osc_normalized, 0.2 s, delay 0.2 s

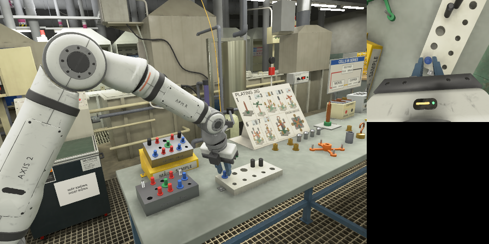R 673 -108 48, 36 7 -93, 16 -99 -1, 23. Base. Camera 139 -493 415, 66 71 -26, 71 -70 -9

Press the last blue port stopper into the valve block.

[0.001, 0.003, -0.002, 0.000, 0.000, 0.000, 0.58, 0.000, 0.000, 0.000]
